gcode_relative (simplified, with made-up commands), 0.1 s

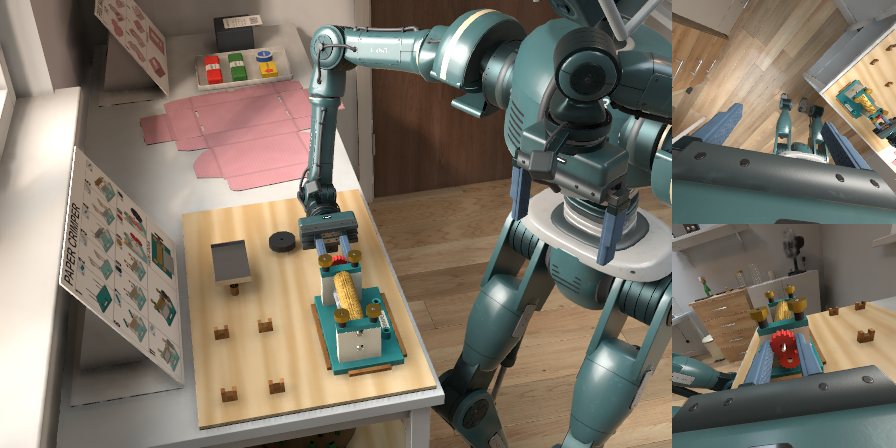R 316 -303 83, 50 86 -8, 87 -50 0, 32. L 405 217 478, 0 0 -100, 0 -100 0, 110. Base. Camera 1103 657 1065, -51 -63 -58, -75 66 -4

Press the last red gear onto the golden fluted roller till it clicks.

T1 G91 G1 X1.2 Y2.3 Z0.1 A0.0 B0.0 C0.0 S20.7
